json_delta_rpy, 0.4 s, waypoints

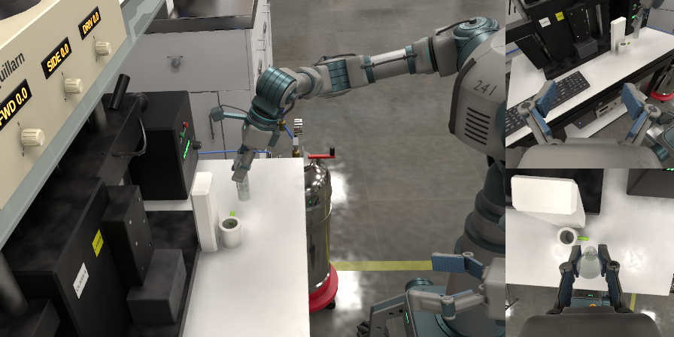R 594 4 157, 42 5 -90, 12 -99 0, 26. L 290 423 267, 87 -40 -29, -47 -85 -23, 96. Base. Camera 449 912 805, 10 -81 -57, -99 -7 -7

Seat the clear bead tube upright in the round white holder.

{"right": {"position": {"x": 24.9, "y": 60.3, "z": -5.2}, "rotation": {"roll": 0.3, "pitch": -0.8, "yaw": -4.3}, "grip": 0.19}, "left": {"position": {"x": 0.3, "y": 0.0, "z": 0.1}, "rotation": {"roll": 0.0, "pitch": 0.0, "yaw": -0.1}}, "base": {"forward": 0.0, "left": 0.2, "turn_left": 0.0}}
